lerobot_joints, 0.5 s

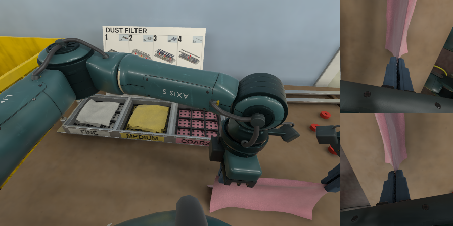R joints 89 86 -85 137 -87 93 -40, 297 -316 117, 0 0 -100, 100 1 0, 3. L joints 92 -1 -89 105 -87 90 16, 294 -93 117, -1 0 -100, -100 0 1, 2. Torso joints 272. Base. Head 6 43. Camera 112 8 465, 73 7 -68, 10 -100 0
{"right_j1.pos": 89.2, "right_j2.pos": 85.8, "right_j3.pos": -85.0, "right_j4.pos": 136.6, "right_j5.pos": -86.8, "right_j6.pos": 92.8, "right_j7.pos": -39.8, "right_grip.pos": 3, "left_j1.pos": 92.4, "left_j2.pos": -1.4, "left_j3.pos": -88.7, "left_j4.pos": 104.5, "left_j5.pos": -86.8, "left_j6.pos": 90.3, "left_j7.pos": 15.9, "left_grip.pos": 2, "t1.pos": 272.3, "forward.pos": 0.0, "left.pos": 0.0, "turn_left.pos": 0.0, "pan.pos": 5.6, "tilt.pos": 43.0}

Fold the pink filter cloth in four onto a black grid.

{"right_j1.pos": 91.1, "right_j2.pos": 78.2, "right_j3.pos": -82.1, "right_j4.pos": 139.1, "right_j5.pos": -83.0, "right_j6.pos": 95.5, "right_j7.pos": -28.8, "right_grip.pos": 5, "left_j1.pos": 93.9, "left_j2.pos": 5.7, "left_j3.pos": -86.5, "left_j4.pos": 112.2, "left_j5.pos": -84.3, "left_j6.pos": 92.0, "left_j7.pos": 16.6, "left_grip.pos": 2, "t1.pos": 272.3, "forward.pos": 0.0, "left.pos": 0.3, "turn_left.pos": 0.0, "pan.pos": 5.6, "tilt.pos": 43.0}
